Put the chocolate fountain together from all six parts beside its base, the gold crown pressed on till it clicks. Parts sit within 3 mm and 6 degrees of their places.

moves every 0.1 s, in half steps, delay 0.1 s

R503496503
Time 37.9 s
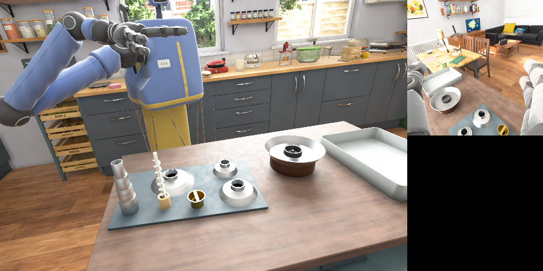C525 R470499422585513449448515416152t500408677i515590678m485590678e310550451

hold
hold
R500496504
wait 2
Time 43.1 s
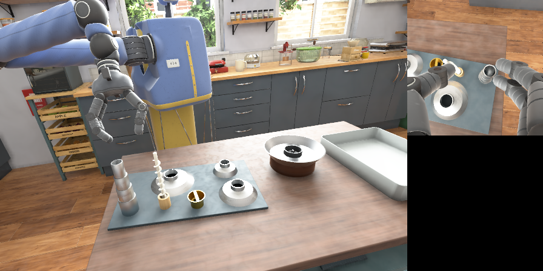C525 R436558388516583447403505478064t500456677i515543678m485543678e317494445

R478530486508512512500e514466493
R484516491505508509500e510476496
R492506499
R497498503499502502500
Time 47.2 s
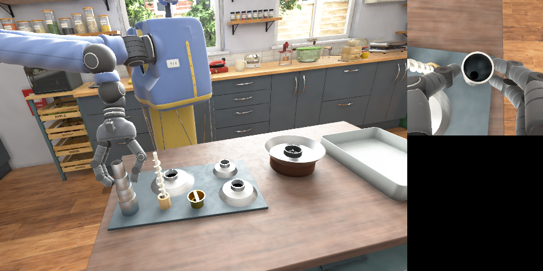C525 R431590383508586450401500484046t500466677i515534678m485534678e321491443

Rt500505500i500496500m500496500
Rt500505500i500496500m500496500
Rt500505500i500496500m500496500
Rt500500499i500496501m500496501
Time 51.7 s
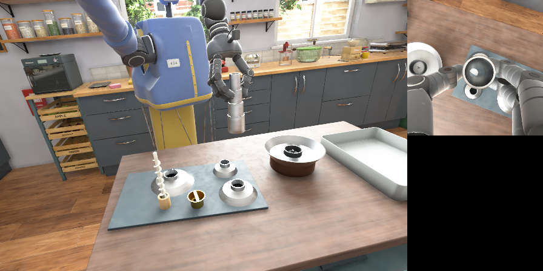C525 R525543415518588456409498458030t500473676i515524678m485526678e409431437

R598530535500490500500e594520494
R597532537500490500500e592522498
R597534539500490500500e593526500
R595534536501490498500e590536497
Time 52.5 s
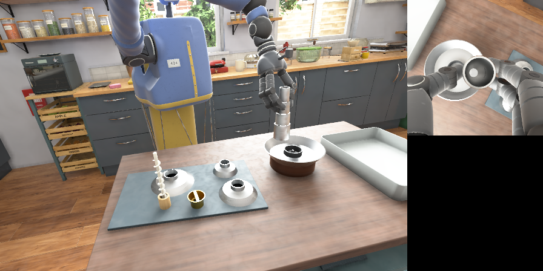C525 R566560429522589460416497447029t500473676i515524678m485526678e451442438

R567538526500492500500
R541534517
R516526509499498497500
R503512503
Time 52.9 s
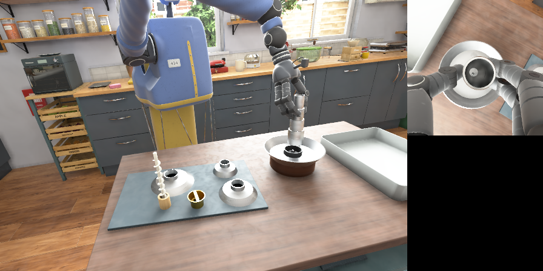C525 R577568432524589461418497444029t500473676i515524678m485526678e460448439

R499502502
hold
hold
hold
R498496504
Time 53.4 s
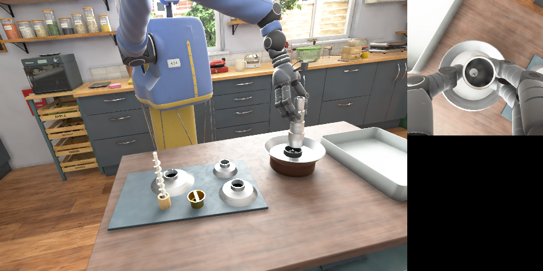C525 R577569432524589461418498443029t500473676i515524678m485526678e460449439

R496500505
R496504505502500501500
R496506505
R496504505502500501500
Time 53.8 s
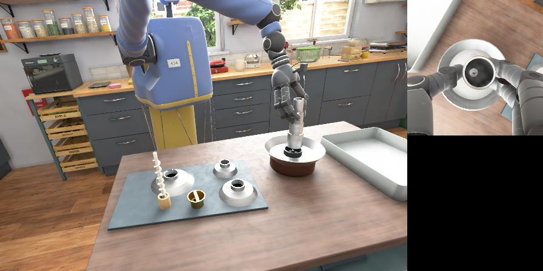C525 R576571432524589462418498443029t500473676i515524678m485526678e460450438

R496504505
R498502506t500532486i500474490m500473490
R500502504
R501502503
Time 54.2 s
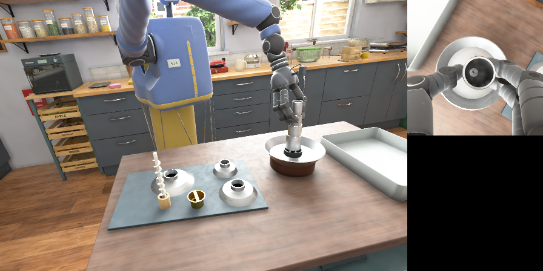C525 R575572432524589462418498443030t500473676i515524678m485526678e460451437

R501502503
R500502504
R500504504
R500506504
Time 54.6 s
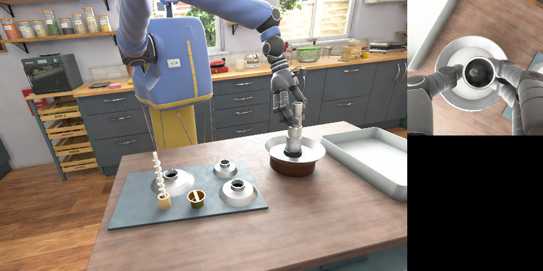C525 R575574432524589462418498443029t500473676i515524678m485526678e460452437

R500506504
R500506504
R499506502
R499506502
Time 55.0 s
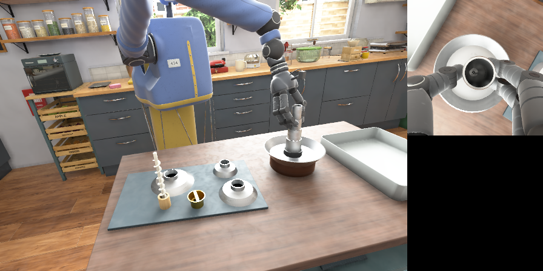C525 R575577432524589462418498443029t500473676i515524678m485526678e461454437

R499506502
R500506504500500500500
R500504504e503506499
R501502503e503504499
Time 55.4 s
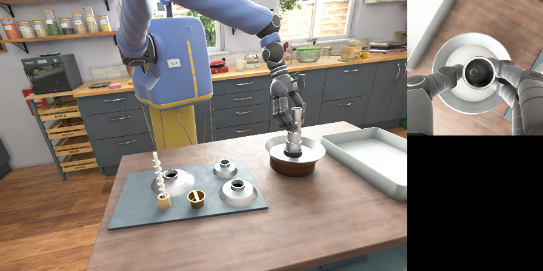C525 R575579432524590462418498443029t500473676i515524678m485526678e461455436

R500494504e500508496
Re498510495
hold
hold
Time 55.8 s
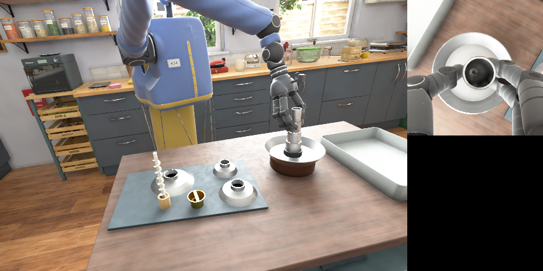C525 R575579433524590462418498443029t500473676i515524678m485526678e461455436

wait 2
R501498503t500521492i500483494m500482494
Rt500505499i500496499m500496499
Rt500499500i500501500m500501500
Rt500498500i500502500m500502500
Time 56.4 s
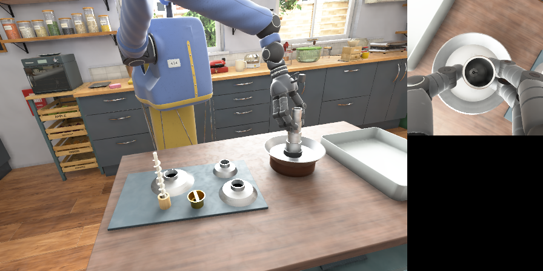C525 R575579432524589462418498443033t500471676i515526678m485527678e461455436

Rt500497500i500503500m500503500
Rt500495500i500506500m500505500
Rt500495500i500507500m500505500
Rt500497500i500506500
Ri500503500
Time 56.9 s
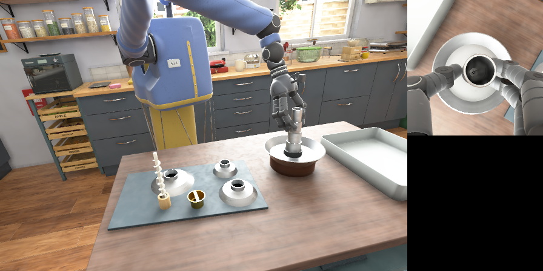C525 R575579433524590462418498443044t500466676i515532678m485532678e461456436

hold
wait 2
R499488502t500494500i500506500m500506500
R499474502t500491500i500509500m500509500
R501454503
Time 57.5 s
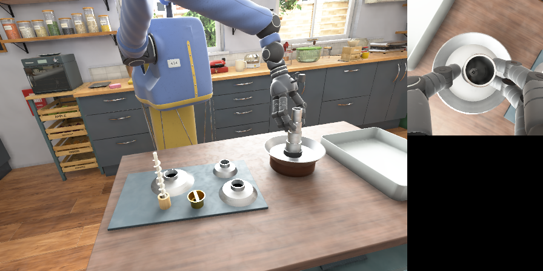C525 R575577432524590462418498443051t500463676i515536678m485536678e460454436

R502434505
R500414504
R497400503500500500500e475448518
R483400499e461446514
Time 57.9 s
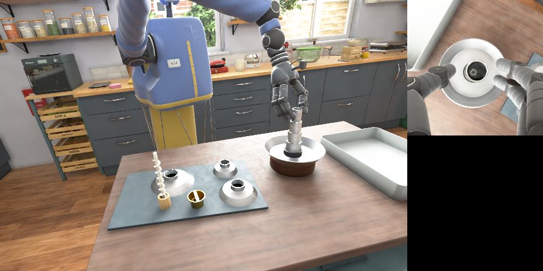C525 R575563433524589462418498443063t500457676i515542678m485542678e456445439

R461412494502500501500e448454506
R432450491504500502500
R410490486506500502500
R400520484
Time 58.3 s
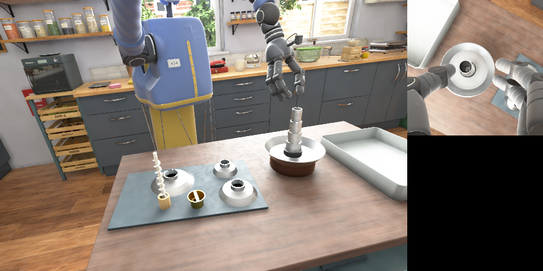C525 R564548431524590464418499443063t500457676i515542678m485542678e441438438

R400530484
R401534486502500501500e413520470
R403534489e410520473
R403536489500502500500e409524474
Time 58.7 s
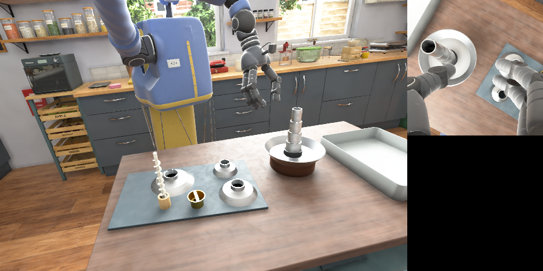C525 R543555427524591465418500443063t500457676i515542678m485542678e421441431

R403538487498502499500e410530477
R404540485e408532481
R406542486e409534483
R408544487499500502500e413536485
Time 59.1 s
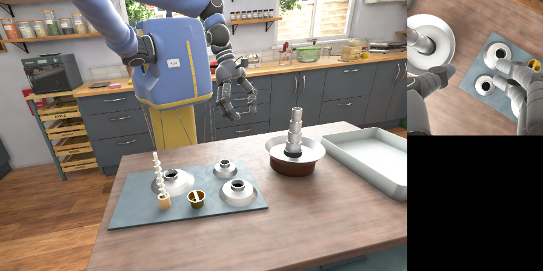C525 R522564424525590465417501444063t500457676i515542678m485542678e402447428

R408544487498500504500e417538486
R408546487501500507500e420538490
R408548487503502508500e423540493
R412550487507502509500e426540495
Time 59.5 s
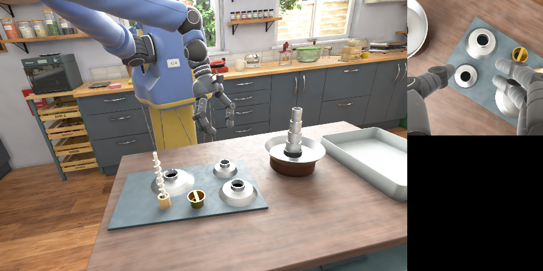C525 R502574420522591465418498443063t500457676i515542678m485542678e385455426

R412550487511502511500e429538498
R412552487513500514500
R412552487515500515500
R413552485519502517500
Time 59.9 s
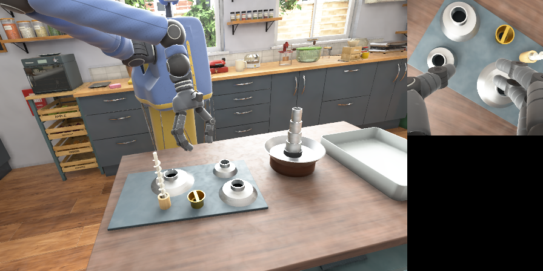C525 R483586418515595472418496443063t500457676i515542678m485542678e371463426

R416548484523502516500e451532503
R427542487524500515500
R441534490521500513500
R461522494513500510500
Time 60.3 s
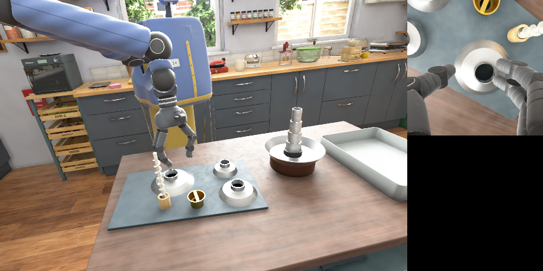C525 R465596414505599488418497443063t500457676i515542678m485542678e362468426

R477512497508500506500
R489504500
R497500503501502503500
hold
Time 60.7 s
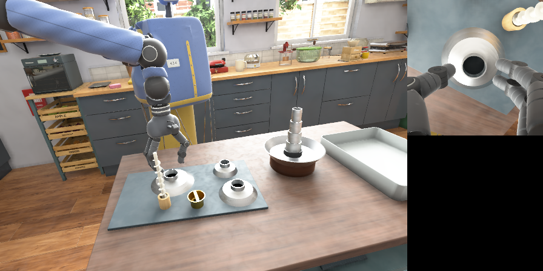C525 R461599413501600494418497443063t500457676i515542678m485542678e361470426

R503496503500500500500
R501496503
hold
R501498503
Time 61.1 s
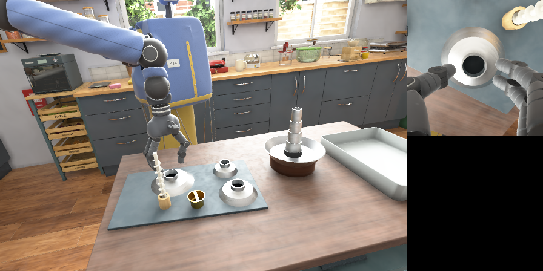C525 R461599414501600494418497444063t500457676i515542678m485542678e361470426

R500504504
R500512506
R499522508499500502500
R498532510
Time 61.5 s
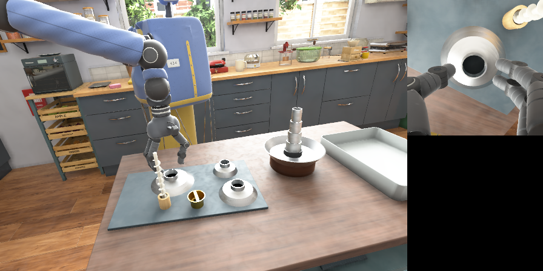C525 R460601414501600494418497444063t500457676i515542678m485542678e362471425

R501534507e508518492
R500532504
R501522503
R499516502e492530494
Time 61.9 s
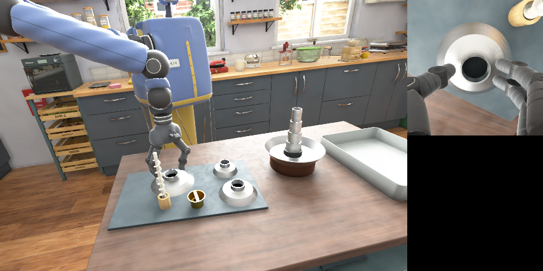C525 R460609415500600494418497443063t500457676i515542678m485542678e364475424

Re491526496
hold
R503496503
hold
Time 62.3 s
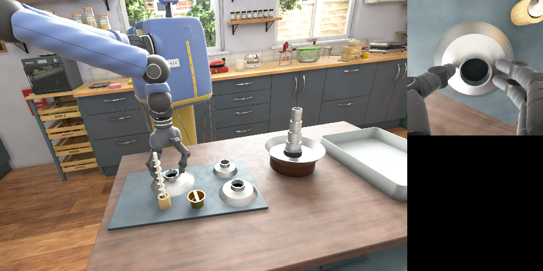C525 R460610415500600494418497444063t500457676i515542678m485542678e363477423

hold
hold
Rt500505500i500495500m500495500
hold
Ri500495500m500495500
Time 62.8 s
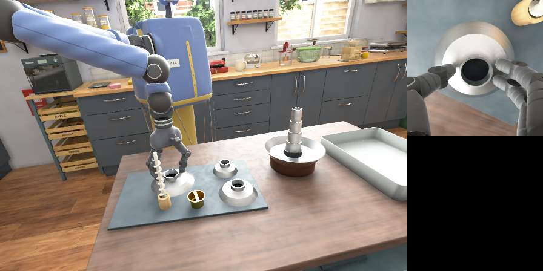C525 R460610415500600494418497443059t500459676i515541678m485540678e363477423

Rt500505500i500495500m500495500
Ri500495500m500495500
Rt500505500i500495500m500495500
Rt500505500i500495500m500495500
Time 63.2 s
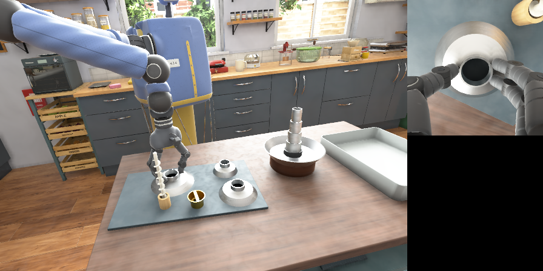C525 R460610415500600494418497444049t500463676i515534678m485535678e363477423

Rt500501500i500499500m500499500
Rt500507498i500494498m500494498
Rt500515496i500489497m500488497
Rt500520494i500485496m500484496
hold
Rt500520494i500485496m500484496
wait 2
R499488502
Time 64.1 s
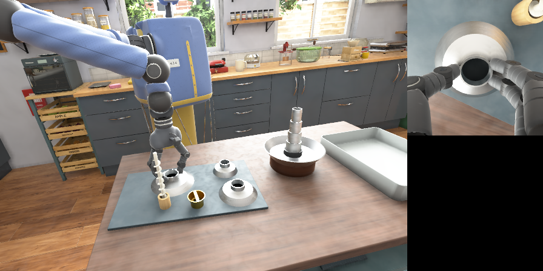C525 R460610415500600494418497443045t500465676i515532678m485533678e363477423

R501476503
R506454502
R511434505
R527414507e511456509
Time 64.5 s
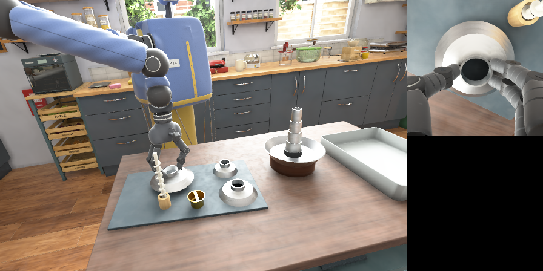C525 R461602415500600494418497444045t500466676i515532678m485533678e362473425

R544406510e527448507
R563410511e547450502
R574422514e562456498
R583430514e571458497
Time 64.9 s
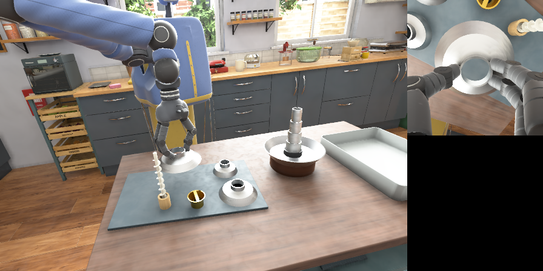C525 R473584417500600494418497443045t500466676i515532678m485533678e372462426

R587434515e574460499
R587434515
R589434516e576460504
R589438516e584438518
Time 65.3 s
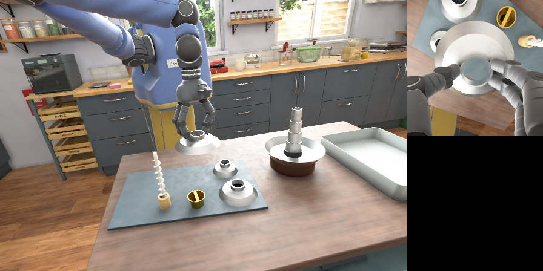C525 R491571419500600494418496443045t500466676i515532678m485533678e388453426

R591438515e586436523
R593440516e581454519
R594448518e581474513
R597454517e584480512
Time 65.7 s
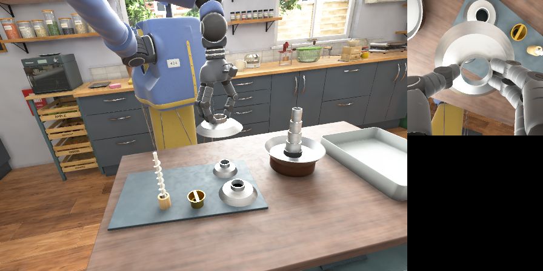C525 R511559422500600494418496443045t500466676i515532678m485533678e407441431

R600458516e588484513
R601464517e591488515
R603470520e593494517
R605474518e597480532
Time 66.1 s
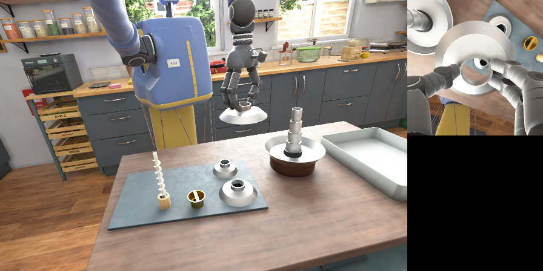C525 R533552425500600494418496443045t500466676i515532678m485533678e427437435

R605480518e601472543
R605482518e598484540
R607484519499500497500e597502532
R606486517e596512530
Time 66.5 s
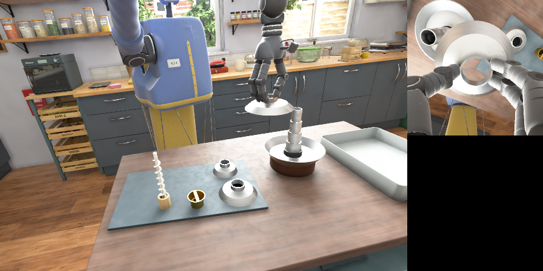C525 R555549429500600494418497443045t500466676i515532678m485533678e449433444

R601488517e595514532
R587498515
R568510514
R537516509
